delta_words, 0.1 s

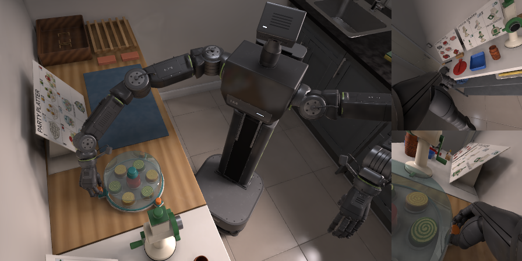R -294 1010 495, 18 98 0, -3 0 -100, 15, tips 12 25 104, 20 51 106, 5 53 105, -8 36 47, -19 35 43. L 463 750 308, 0 100 0, 52 0 86, 81, tips 13 10 103, 18 -89 104, 3 -90 105, -11 -90 102, -24 -88 86. Base. Camera 1062, 6 78 62, 100 -8 0

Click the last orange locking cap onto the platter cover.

R down 10 away 1 close 15t502512496i499492497m500495498r500500500l500500500 L right 0 B500500500
